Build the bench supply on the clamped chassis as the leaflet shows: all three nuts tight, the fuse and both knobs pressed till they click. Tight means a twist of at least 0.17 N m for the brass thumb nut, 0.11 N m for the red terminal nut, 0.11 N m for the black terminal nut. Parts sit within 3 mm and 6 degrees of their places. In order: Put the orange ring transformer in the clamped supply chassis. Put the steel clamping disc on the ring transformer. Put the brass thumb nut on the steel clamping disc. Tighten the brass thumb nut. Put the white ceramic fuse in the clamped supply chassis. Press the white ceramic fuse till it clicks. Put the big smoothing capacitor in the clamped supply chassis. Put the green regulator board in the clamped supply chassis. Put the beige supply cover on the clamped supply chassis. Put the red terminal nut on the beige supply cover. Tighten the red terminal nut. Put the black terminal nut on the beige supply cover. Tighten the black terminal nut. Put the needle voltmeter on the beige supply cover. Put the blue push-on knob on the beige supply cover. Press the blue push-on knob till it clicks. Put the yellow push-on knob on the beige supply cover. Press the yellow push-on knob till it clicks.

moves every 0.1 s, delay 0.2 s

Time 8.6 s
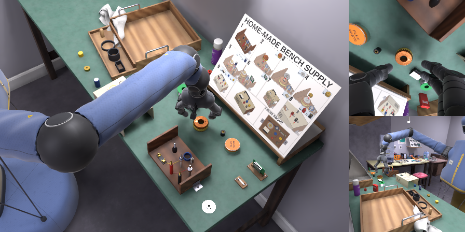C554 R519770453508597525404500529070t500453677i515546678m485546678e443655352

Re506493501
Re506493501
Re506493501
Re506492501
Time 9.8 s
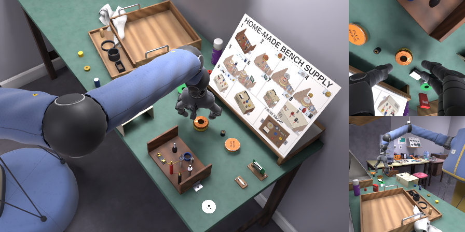C554 R519770453508597525404500529070t500453677i515546678m485546678e449642354

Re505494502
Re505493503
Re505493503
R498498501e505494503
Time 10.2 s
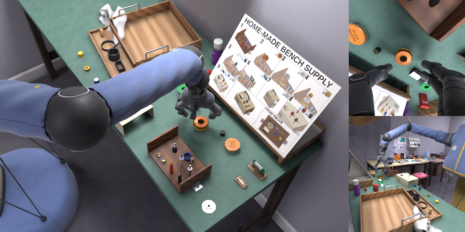C554 R519770453508597525404500529070t500453677i515546678m485546678e451638355

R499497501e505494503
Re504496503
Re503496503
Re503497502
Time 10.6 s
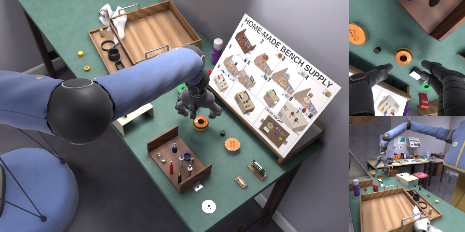C554 R519770453508597525404500529070t500453677i515546678m485546678e453634356

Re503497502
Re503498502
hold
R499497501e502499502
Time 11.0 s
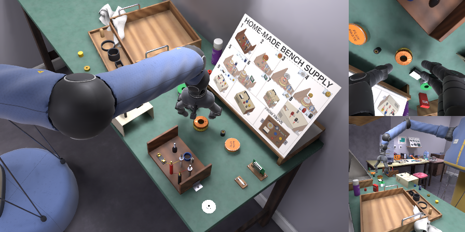C554 R519770453508597525404500529070t500453677i515546678m485546678e454632357

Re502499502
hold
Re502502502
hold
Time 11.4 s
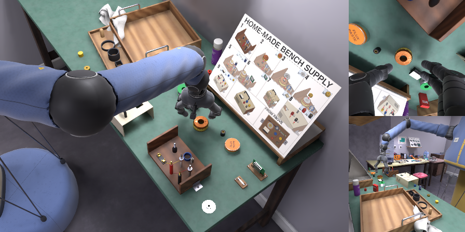C554 R519770453508597525404500529070t500453677i515546678m485546678e454630357

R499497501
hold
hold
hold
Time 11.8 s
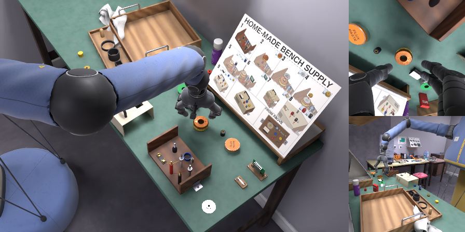C554 R519770453508597525404500529070t500453677i515546678m485546678e454630358

R504509497500501500500e502521496
R509520494e504531498
R507527494
R503524498
R499518500
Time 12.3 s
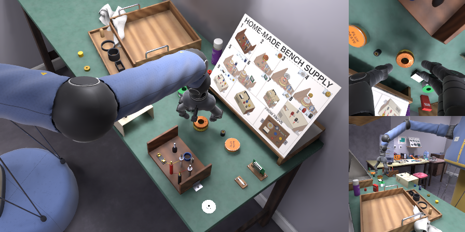C554 R522775452508597525405500530070t500453677i515546678m485546678e455638357

R498510501
R498504501
hold
hold
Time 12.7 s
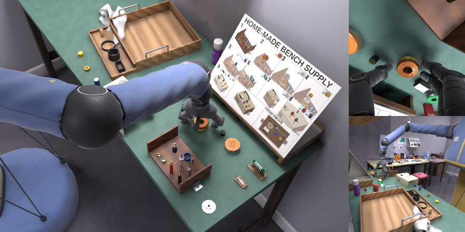C554 R522783452508597525405500530070t500453677i515546678m485546678e456642358

hold
Rt500508500i500491500m500491500
Rt500512500i500488500m500488500
Rt500512500i500488500m500488500
Rt500504499i500496499m500496499
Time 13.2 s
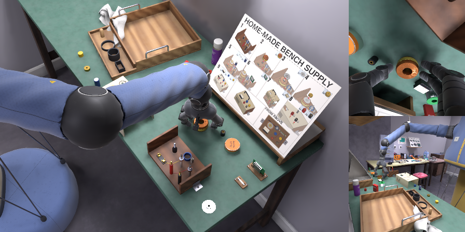C554 R522783451508597525405500530058t500459677i515539678m485539678e456642358

Rt500513496i500491497m500490497
Rt500525492i500482495m500481495
Rt500531489i500477493m500476493
Ri500478494
Rt500531489i500476493m500475493
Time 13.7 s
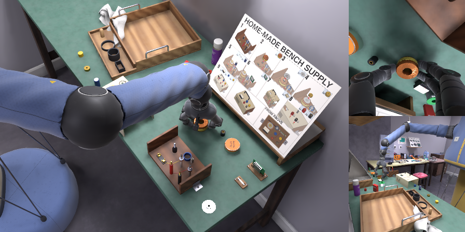C554 R522783451508597525405500530048t500464676i515534677m485535678e456642358

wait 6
R499488501
R498478500
R497466499499496498500
R494460496498492495500
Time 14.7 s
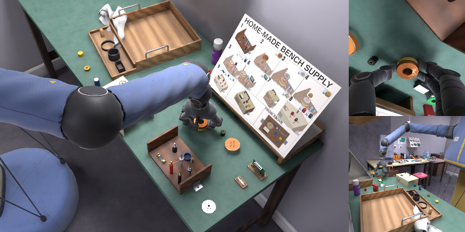C554 R522781452508597525405500530048t500465676i515534677m485535678e455640357

R488460491496486492500e490482482
R481467483495481491500e487487475
R474475475494474491500e484486471
R469479470493469493500e482492467
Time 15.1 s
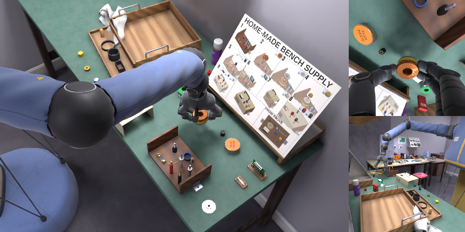C554 R519766448513597522402509515048t500465676i515534677m485535678e450632348

R466485467494467500500e484497471
R467490467496467508500
R472495471499472512500e492507484
R477498476501479512500e495513488
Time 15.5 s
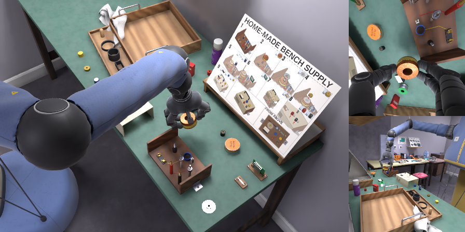C554 R506759435509598520406514470048t500465676i515534677m485535678e443628336

R482503481501486510500
R487506486501490508500
R491510493501495505500
R496510498
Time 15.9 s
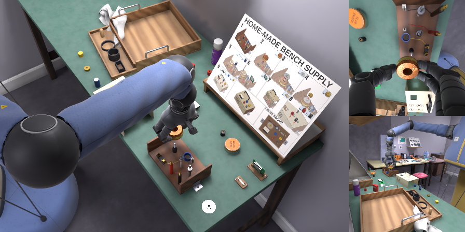C554 R497760426489597521417502445048t500465676i515534677m485535678e441631332

R498506500
R499500501
hold
hold
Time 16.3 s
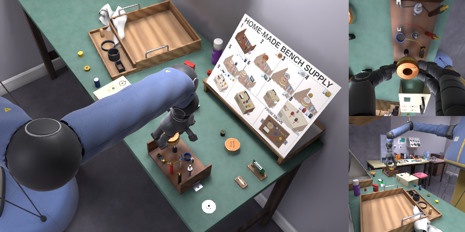C554 R495764424485597522418500443048t500465676i515534677m485535678e442633332

hold
hold
hold
R499498501
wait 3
R505502498500500501500
R510506495
R508505496
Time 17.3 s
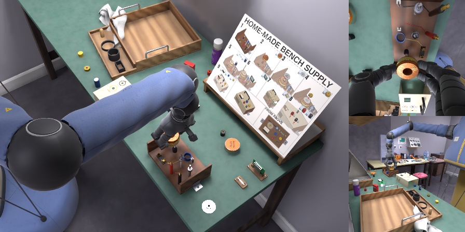C554 R495764425485597522418500443048t500465676i515534677m485535678e442634333

hold
hold
hold
hold
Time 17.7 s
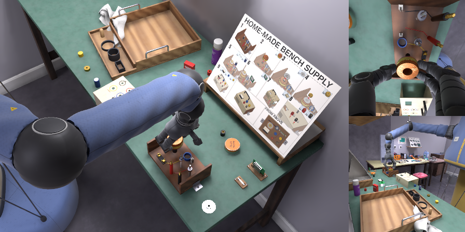C554 R498767423484596522418499443048t500465676i515534677m485535678e443635334

R499498500
hold
R498499500
R498499501
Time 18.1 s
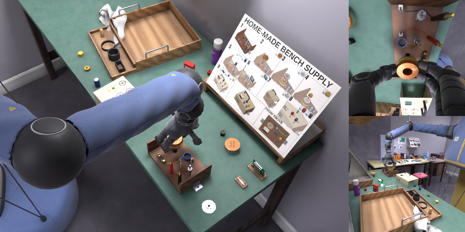C554 R498767423484596522418499443048t500465676i515534677m485535678e443635333

R499501501
R499502501
R499508501
R499513501
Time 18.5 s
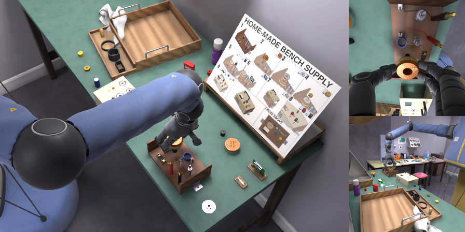C554 R498768423484596522418499443048t500465676i515534677m485535678e443636334

R498516501
R498516501
R498515501e504509505
R499514501
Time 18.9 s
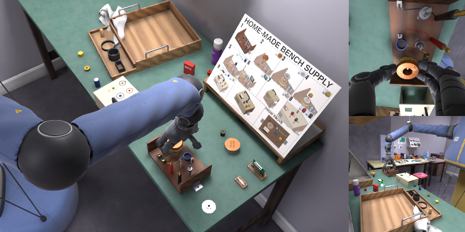C554 R498774423484596522418499443048t500465676i515534677m485535678e444639335

R499509501
R498503501e501513501
hold
hold
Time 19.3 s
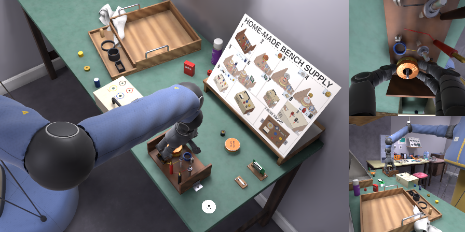C554 R498780423484596521418499443048t500465676i515534677m485535678e445642336

hold
R498500501t500516496i500488497m500487497
Rt500499500i500499500m500499500
Rt500498500i500501500m500501500
Rt500498500i500503500m500503500
